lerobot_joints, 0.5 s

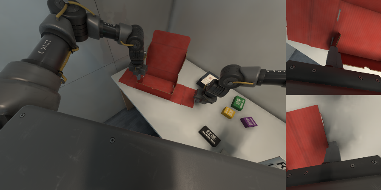R joints 94 37 -124 111 -57 -17 -10, 495 -280 17, 17 -2 -98, -17 -99 -1, 0. L joints 98 18 -114 94 -67 3 -22, 546 149 87, 6 0 -100, -15 -99 0, 0. Torso joints 705. Base. Camera 113 15 605, 50 12 -86, 23 -97 0
{"right_j1.pos": 94.5, "right_j2.pos": 36.8, "right_j3.pos": -123.6, "right_j4.pos": 110.8, "right_j5.pos": -57.3, "right_j6.pos": -16.9, "right_j7.pos": -9.6, "right_grip.pos": 0, "left_j1.pos": 98.3, "left_j2.pos": 17.9, "left_j3.pos": -113.6, "left_j4.pos": 94.5, "left_j5.pos": -67.4, "left_j6.pos": 3.3, "left_j7.pos": -22.3, "left_grip.pos": 0, "t1.pos": 705.1, "forward.pos": 0.0, "left.pos": 0.0, "turn_left.pos": 0.0}

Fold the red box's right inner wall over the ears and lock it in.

{"right_j1.pos": 93.8, "right_j2.pos": 34.6, "right_j3.pos": -122.9, "right_j4.pos": 109.7, "right_j5.pos": -57.7, "right_j6.pos": -16.6, "right_j7.pos": -8.1, "right_grip.pos": 0, "left_j1.pos": 97.2, "left_j2.pos": 17.9, "left_j3.pos": -114.2, "left_j4.pos": 93.8, "left_j5.pos": -66.5, "left_j6.pos": 2.5, "left_j7.pos": -23.0, "left_grip.pos": 0, "t1.pos": 704.1, "forward.pos": 0.0, "left.pos": 0.0, "turn_left.pos": -0.1}
